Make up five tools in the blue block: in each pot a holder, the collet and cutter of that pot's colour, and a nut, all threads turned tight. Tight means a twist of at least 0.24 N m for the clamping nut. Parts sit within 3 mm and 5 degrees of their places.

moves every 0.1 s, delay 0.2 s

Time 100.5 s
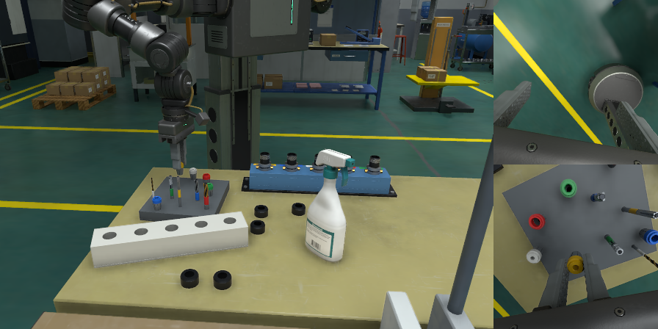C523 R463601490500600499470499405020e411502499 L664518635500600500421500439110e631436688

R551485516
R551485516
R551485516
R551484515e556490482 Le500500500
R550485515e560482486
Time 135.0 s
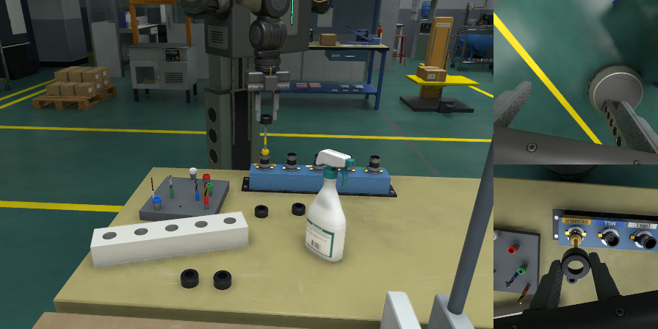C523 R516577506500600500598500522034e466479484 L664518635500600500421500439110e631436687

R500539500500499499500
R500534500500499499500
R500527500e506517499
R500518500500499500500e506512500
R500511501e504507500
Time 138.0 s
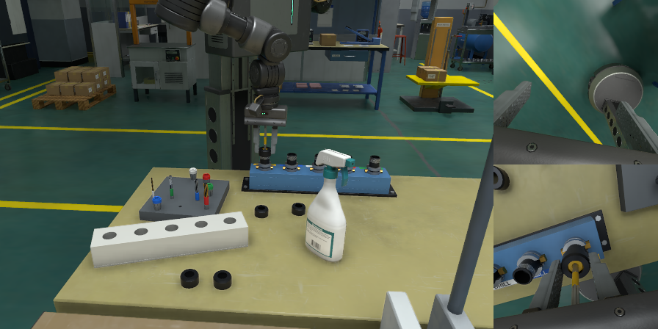C523 R516599506500600500407500536034e468503482 L664518635500600500421500439110e631436688

R501501500500559500500e500502500
R501501500500559500500
R501501500500558500500
R501501500500559500500
R501501500500559500500e499504500
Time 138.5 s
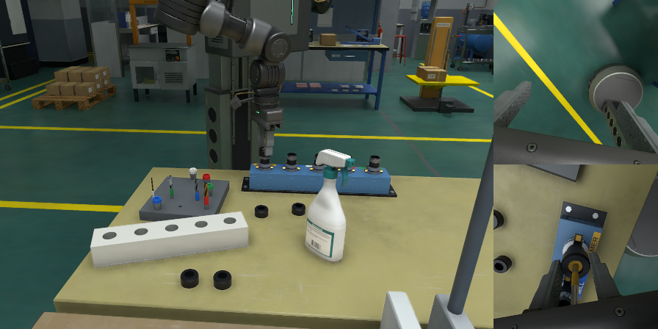C523 R516599506500600500482500598034e467505482 L664518635500600500421500439110e631436688

R500501500500558499500
R500501500500556500500
R500501500500546500500e499502500
R500501500500532500510
R500501500500517500508
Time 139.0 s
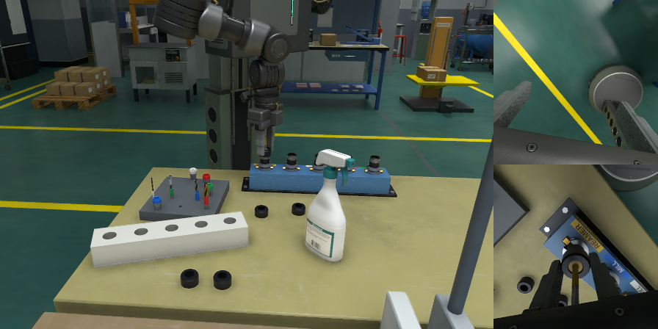C523 R516599506500600500570500572034e466507482 L664518635500600500421500439110e631436688

hold
hold
hold
hold
R500500500500477500500
R500499500500455500500
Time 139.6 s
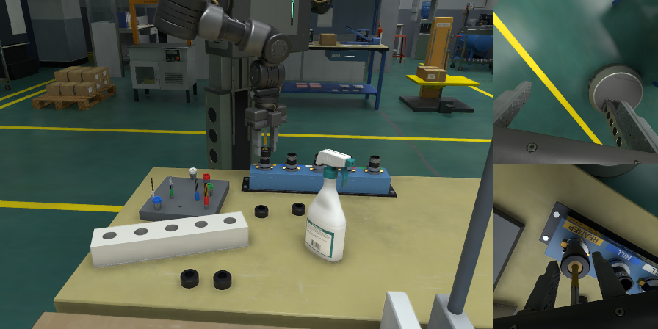C523 R516600506500600500580500561042e466507482 L664518635500600500421500439110e631436688

R500499500500443500500e502496500
R500499500500441500500
R500499500500440500500
R500499500500441500500e500494499
R500499500500442500500
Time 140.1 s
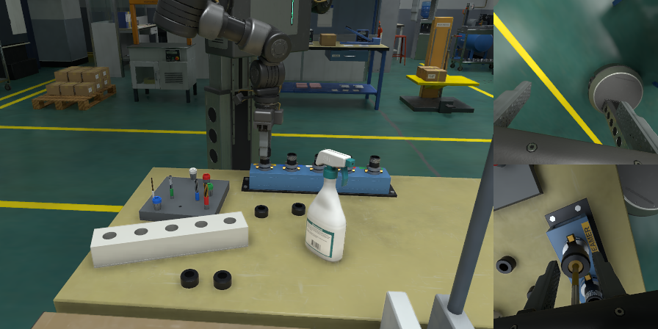C523 R516599506500600500501500600042e466506482 L664518635500600500421500439110e631436688

R500499500500441500500
R500500501500441500500e502497500
R500499500500441500500
R500499500500441500500
R499499500500441500500e501495500
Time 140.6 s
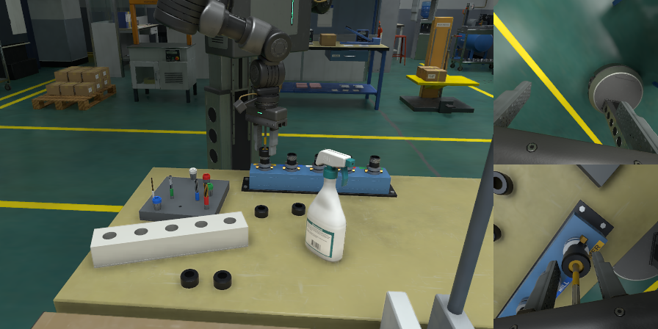C523 R516599506500600500416500554042e467503482 L664518635500600500421500439110e631436688

R499500500500441500500
R500500500500441499500
R500500500500442499500e501496500 Le499500500
R500500500500441500500
R500500500500441500500
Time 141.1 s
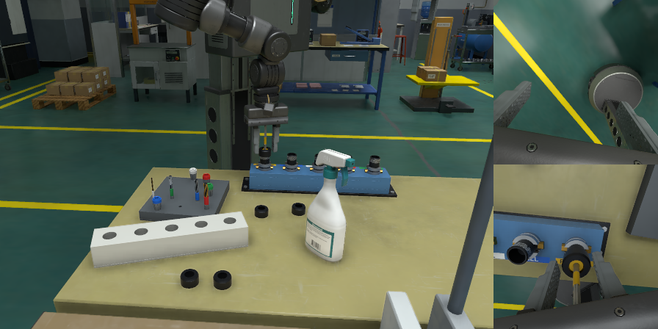C523 R516599506500600500410500456042e467502482 L664519635500600500421500439110e631436688

R500500500500441500500
R500500500500441500500e502495500 Le500500499
R500500500500441500500
R500500500500441500500
R500499500500441500500
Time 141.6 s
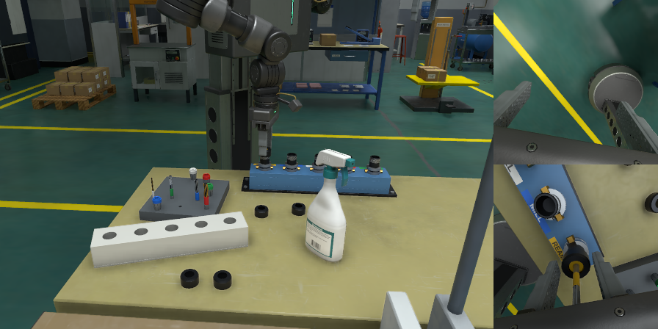C523 R516599506500600500491500400042e469500482 L664518635500600500421500439110e631436687

R500499500500442500500e502495500
R499500500500442500500
R500500500500441500500e503493500
R500500500500441500500
R500500500500441500500
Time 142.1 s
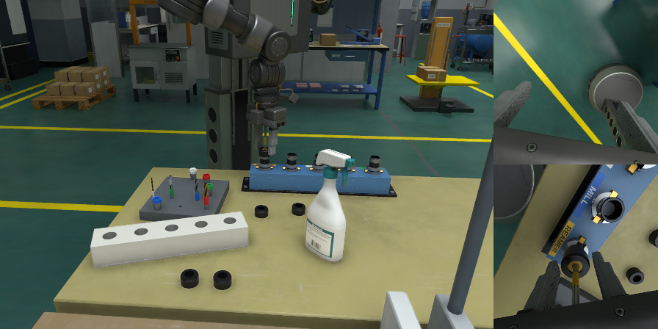C523 R516599506500600500580500440042e470498482 L664518635500600500421500439110e631436687

R500501500501444500500
R500499500500454500500
R499500500500469500500
R499500500500483500500
hold
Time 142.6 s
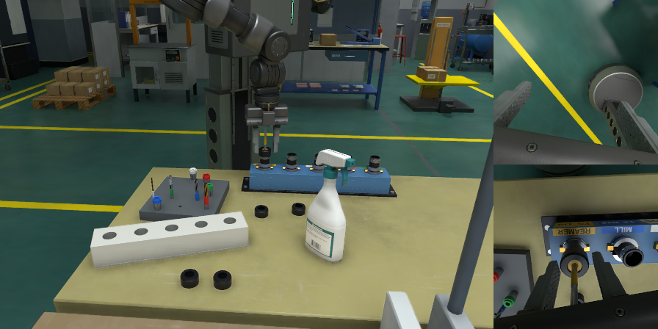C523 R516599506500600500598500521042e470497482 L664518635500600500421500439110e631436687

hold
R500500500500500500482
hold
hold
hold
hold
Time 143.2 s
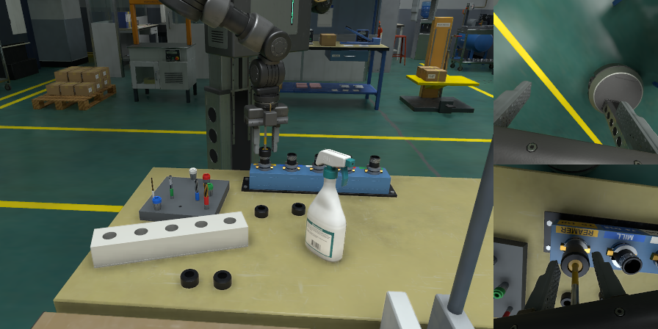C523 R516599506500600500596500527035e470497482 L664518635500600500421500439110e631436687

hold
R500500501500523500500e501498500 Le500501500
R500500501500546500500
R500500501500558500500
R501500501500559500500
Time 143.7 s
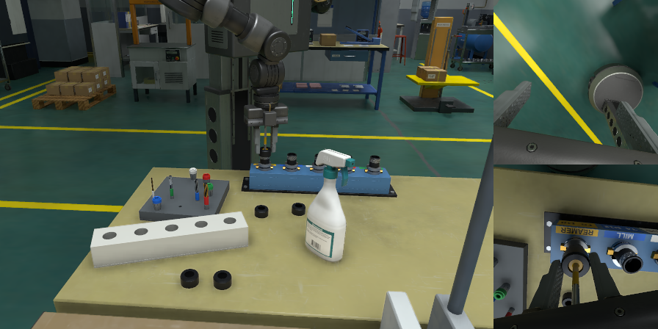C523 R516599506500600500600500507034e470496482 L664518635500600500421500439110e631436687

R501500500500559500500e498503500 Le500500501
R501500500500559500500
R501500500500559499500
R501500500500559499500e498504500
R501500500500559499500
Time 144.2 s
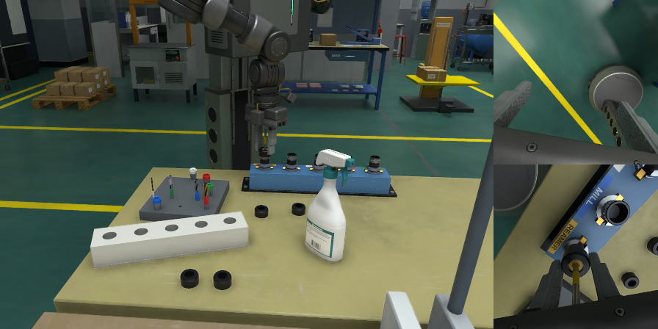C523 R515599506499600500558500419034e469499482 L664518635500600500421500439110e631436688

R501500500500559500500
R501500500500560500500
R501500500500559500500e498502499
R501500500500559499500
R501500500500559499500
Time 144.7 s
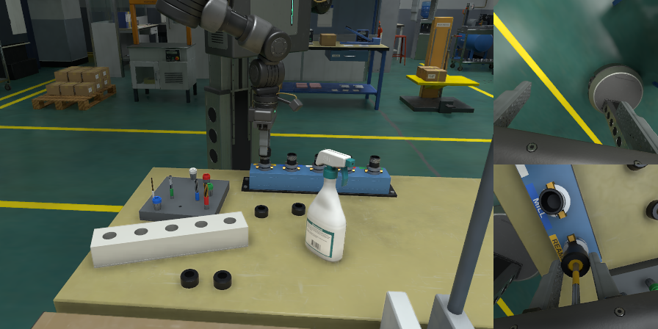C523 R515599506500600500460500408034e468501482 L664518635500600500421500439110e631436688

R501500500500559500500e499504500
R501500499500559500500
R501500499500559500500
R501500499500559499500e497502500
R500500500500559500500
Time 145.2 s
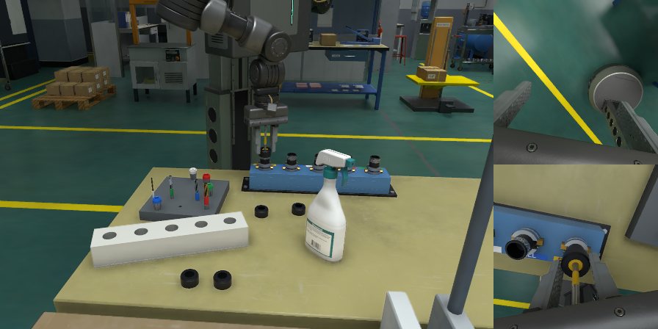C523 R516599506500600500401500486034e467503482 L664518635500600500421500439110e631436688

R500500500500560500500
R500500500500559500500
R500500500500559500500e499501500
R500500500500558500500
R500500500500559500500
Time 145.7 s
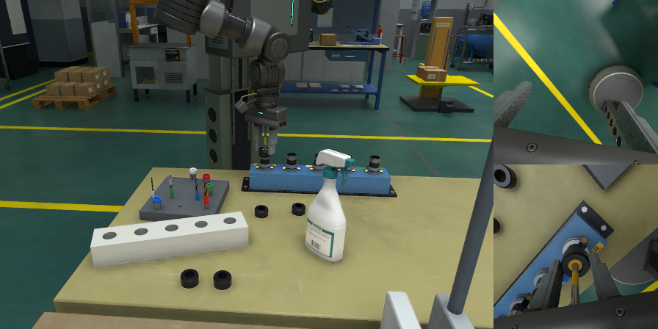C523 R516599506500600500437500577034e467504482 L664518635500600500421500439110e631436688

R500500500500560500500
R500500500500559500500e499502500
R500500500500559500500
R500500500500557500500
R500500500500546500500
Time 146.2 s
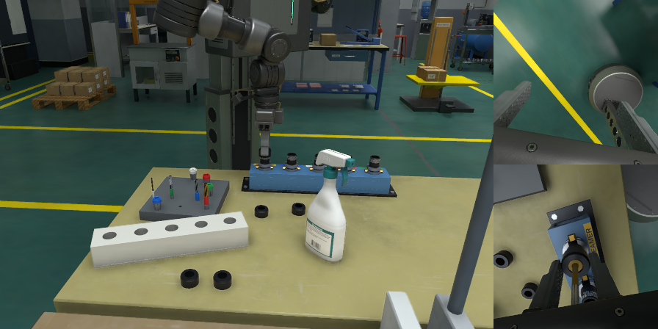C523 R516599506500600500534500594034e466506482 L664518635500600500421500439110e631436688

R500500501500532500510
R500500501500516500508
R500500501500506500500
hold
hold
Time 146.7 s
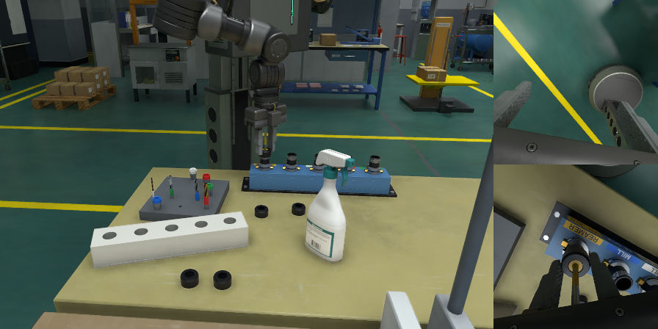C523 R516599506500600500581500559041e466507482 L664518635500600500421500439110e631436688

hold
hold
hold
R500500500500477500500e502497500
R500500500500455500500
R500499500500442500500
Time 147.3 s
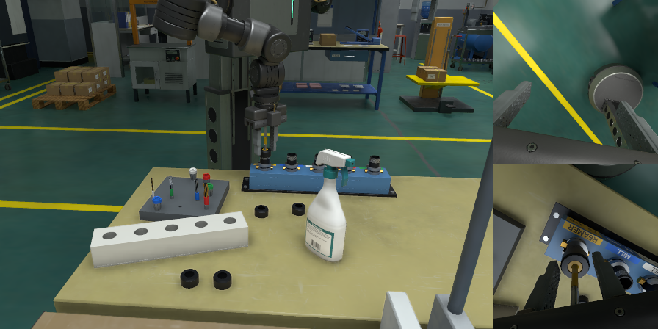C523 R516599506500600500580500561042e466507482 L664518635500600500421500439110e631436688

R500499500500441500500e500495499
R500499500500440500500
R500500500500441500500
R500500500500441500500e502496500
R499500499500441500500
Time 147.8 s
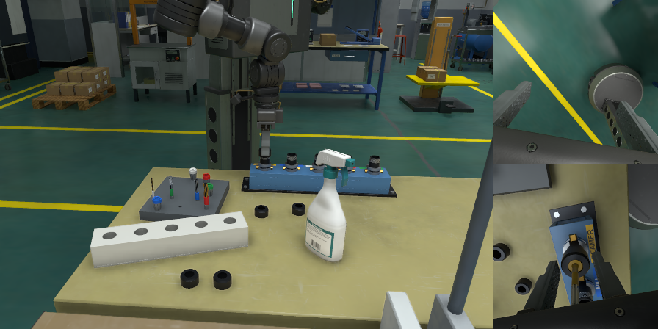C523 R516599506500600500483500599042e466505482 L664518635500600500421500439110e631436688

R500499499500441500500
R500500500500441500500e503495500
R500500500500441500500
R500499500500441499500
R500499500500442499500
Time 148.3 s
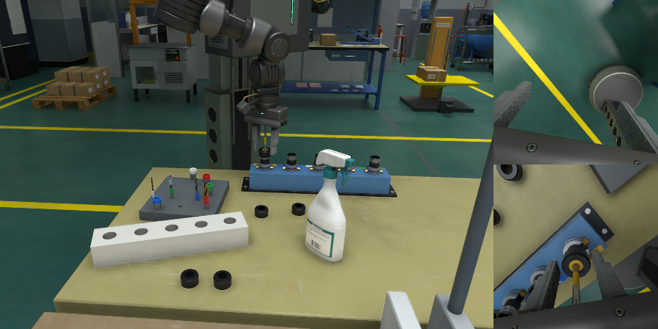C523 R516599506500600500407500536042e467503482 L664518635500600500421500439110e631436688

R500500500500441500500e502496500
R500500500500440500500
R500500500500441500500
R499500500500441500500e501495499
R499500500500441500500
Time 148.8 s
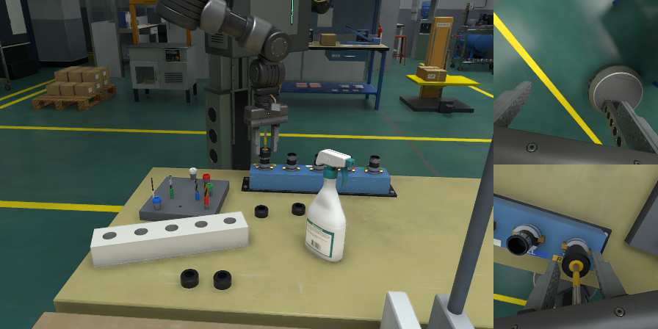C523 R516599506500600500421500439042e468501482 L664518635500600500421500439110e631436688

R500499500500441500500
R500500500500442500500
R500500500500441499500e502495500
R500500500500440499500
R500499500500441500500
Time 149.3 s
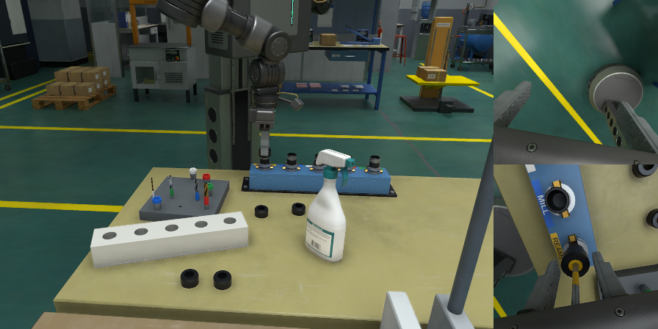C523 R515599506500600500511500401042e469499482 L664518635500600500421500439110e631436688

R500500500500441500500
R500500500500442500500e502495500
R500500500500441500500
R500500500500441500500
R500500500500443500500
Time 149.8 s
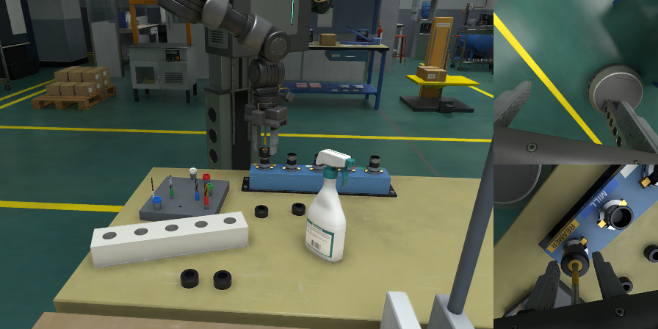C523 R515599506500600500590500457042e470497482 L664519635500600500421500439110e631436688

R500500500500455500500
R500500500500468500500e502495500
R500500500500483500500
hold
hold
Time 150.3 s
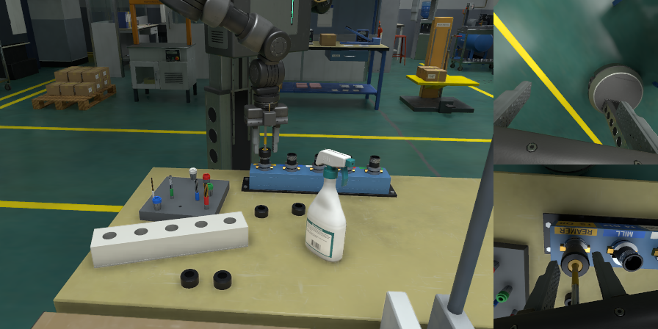C523 R516599506500600500597500526042e471496482 L664518635500600500421500439110e631436688

R499500500500500500482
hold
hold
hold
hold
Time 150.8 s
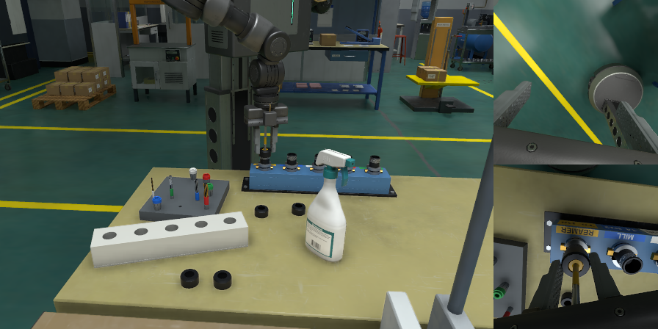C523 R516599506500600500596500526034e471496482 L664518635500600500421500439110e631436688

hold
R500500500500523500500
R500500500500546500500
R500500500500559500500
R500500500500559500500e499503500 Le500501500
R500500500500559500500
R500500500500559500500
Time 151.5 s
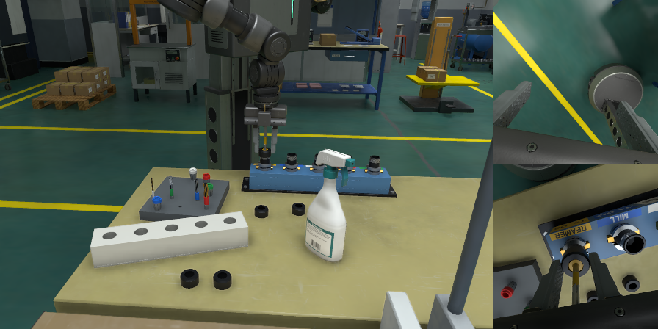C523 R515599506500600500594500467034e470498482 L664518635500600500421500439110e631436688

R500500500500559500500
R500500500500559500500e500503500
R501500500500559500500
R501500500500559500500
R501500500500559500500e498503499
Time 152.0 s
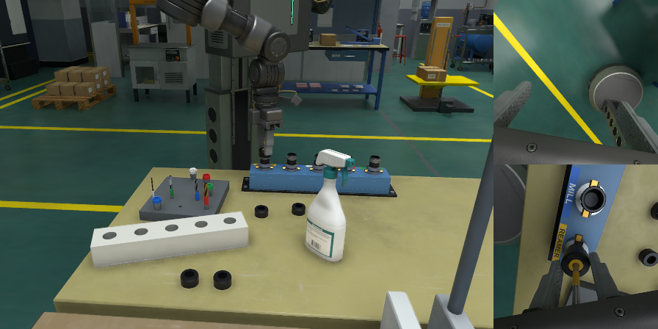C523 R515599506500600500521500402034e469499482 L664518635500600500421500439110e631436688

R500500500500559500500
R500500499500559500500
R500500499500560500500e498503500
R500500499500559500500
R500500499499559500500
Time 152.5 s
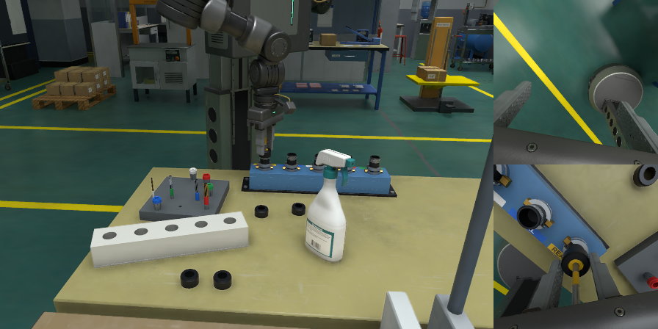C523 R515599506500600501427500432034e468502482 L664518635500600500421500439110e631437688

R500500499499559500500e499503500
R500500499500558500500
R500500499500559500500
R500500499499560500500e500502500
R500500499499559500500
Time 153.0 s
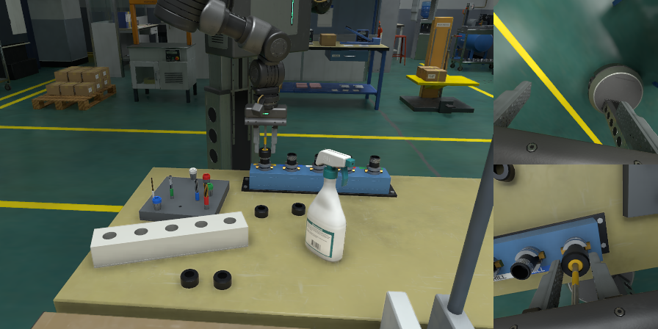C523 R516599506500600501404500527034e467504482 L664518635500600500421500439110e631436688

R500500499500559500500
R500500499500559500500
R500500499500559500500e499502500
R500500499500559500500
R499500499500559500500
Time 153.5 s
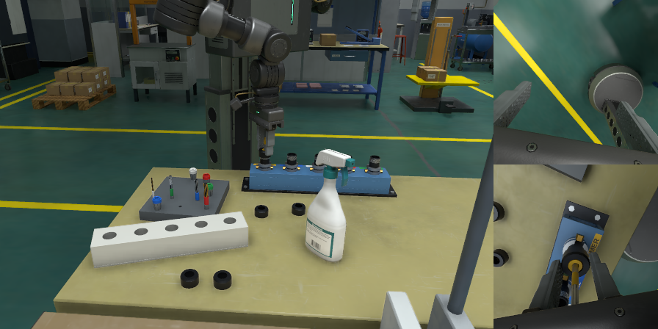C523 R516599506500600500473500596034e466505482 L664518635500600500421500439110e631436688

R499500500500559500500
R499500500500557500500e499500500
R500500500500545500500
R500500500500532500500
R500500500500517500500
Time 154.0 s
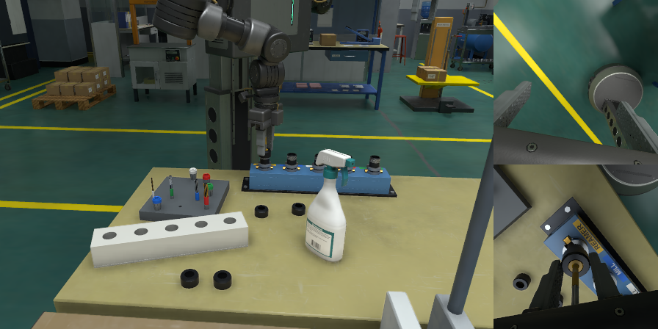C523 R516599506500600500566500575034e466506482 L664518635500600500421500439110e631436688

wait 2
R500500500500500500500
hold
R500500500500500500510
R500500500500500500508
hold
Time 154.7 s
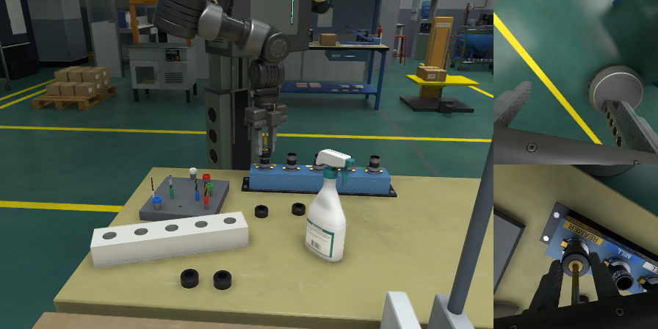C523 R516599506500600500581500559034e466506482 L664518635500600500421500439110e631436688

hold
hold
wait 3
R500500500500477500500
R499500500500454500500
R499500500500442500500
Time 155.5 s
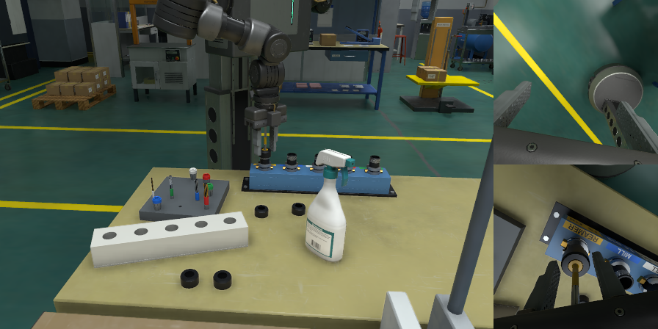C523 R516599506500600500579500561042e466506482 L664518635500600500421500439110e631436688

R500499500500442500500e503496500
R500499500500441500500
R500500501500441500500e504495500
R500500500500441500500
R500500500500442500500
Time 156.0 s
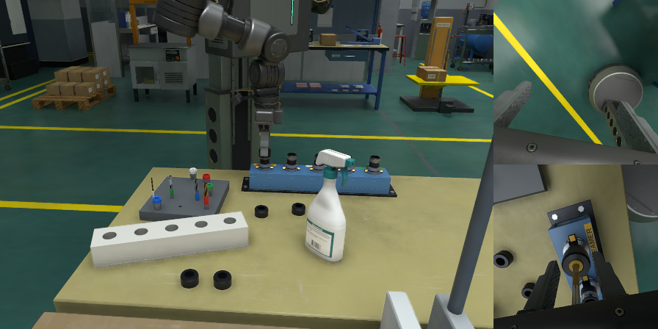C523 R515599506500600500493500600042e466505482 L664519635500600500421500439110e631437688

R500500500500441500500e503495500
R500500500500441500500
R500499500500441500500
R499500500500441500500
R500500500500441500500e502496500
